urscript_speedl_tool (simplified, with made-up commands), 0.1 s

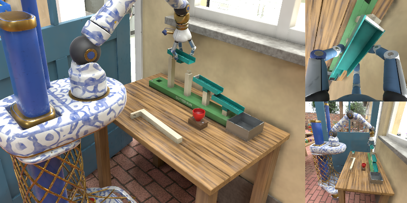R 158 541 1477, 9 98 18, 77 -18 61, 59, tips 0 -41 147, 31 20 145, -30 20 146. Base. Camera 800, 1 48 88, 100 -1 0

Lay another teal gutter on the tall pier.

speedl(in_tool([-0.090, 0.050, 0.095, 0.06, 0.08, -0.01]), a=5)
rq_move(175)
set_thumb([0.000, 0.000, 0.000])
set_index([0.000, 0.000, 0.000])
set_middle([0.000, 0.000, 0.000])
set_base([0.000, 0.000, 0.00])
